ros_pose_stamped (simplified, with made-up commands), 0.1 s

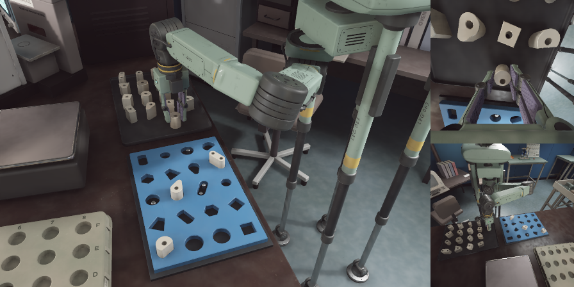R 599 -70 46, 0 -1 -100, -99 -14 0, 31. Base. Camera 753 801 659, -23 -73 -64, -95 31 0
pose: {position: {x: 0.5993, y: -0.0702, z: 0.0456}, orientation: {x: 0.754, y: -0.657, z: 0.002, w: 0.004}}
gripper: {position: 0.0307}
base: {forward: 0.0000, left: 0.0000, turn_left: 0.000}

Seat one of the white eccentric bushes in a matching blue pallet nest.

pose: {position: {x: 0.5993, y: -0.0702, z: 0.0436}, orientation: {x: 0.754, y: -0.657, z: 0.003, w: 0.004}}
gripper: {position: 0.0242}
base: {forward: 0.0000, left: -0.0001, turn_left: 0.000}
